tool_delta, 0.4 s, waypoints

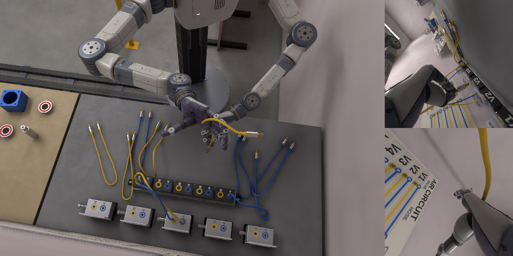R -8 690 246, -31 -36 -88, 95 -17 -27, 96, tips 15 -36 107, 21 129 108, 4 130 109, -13 130 105, -31 124 84. L 56 1049 375, -31 21 -93, 94 -5 -33, 0, tips 15 -36 125, 23 -44 124, 7 -51 126, -10 -41 61, -22 -40 56. Base. Camera 1184, -1 92 38, 100 1 0

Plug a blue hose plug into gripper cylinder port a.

R490501506500500500500t500500500i500501499l502496505 L500500500t500491497i500501500m499506497r500500500l500500499
